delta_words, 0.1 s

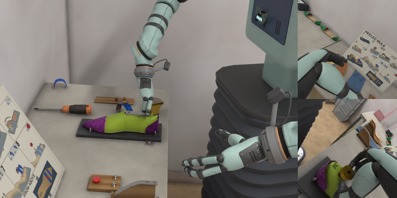R 24 692 1195, -1 100 2, 3 2 -100, 20, tips 14 16 91, 14 62 92, 5 36 62. L 125 456 661, -58 36 73, 67 -31 68, 81, tips 13 10 103, 18 -89 104, 3 -89 105. Base. Camera 769, 2 47 88, 100 -5 0

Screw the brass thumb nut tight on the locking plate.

R up 2 near 4 tipnear 1 ccw 25 tipright 1 open 1t500500500i500499500m500500500 L right 0 tipaway 0 B500500500
